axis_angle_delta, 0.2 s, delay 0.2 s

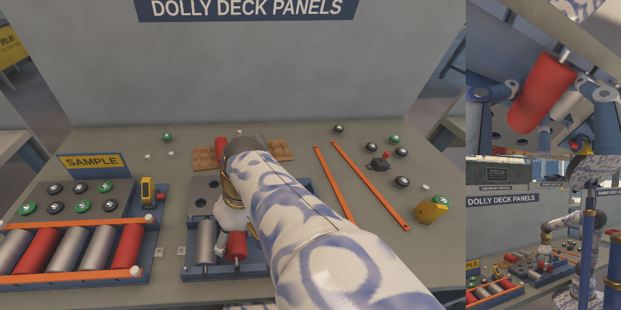R 266 139 926, 0 9 -100, -1 100 9, 61, tips 0 -37 147, 33 21 147, -33 21 147. Base. Camera 22 147 1417, 73 -3 -69, -5 -100 0

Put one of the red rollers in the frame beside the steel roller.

position: 0.0 -0.1 -2.8; gripper: 4.6; thumb: 0.0 1.6 -0.4; index: -0.5 -1.0 -0.2; middle: 0.4 -1.0 -0.2
base: 0.0 0.0 0.0
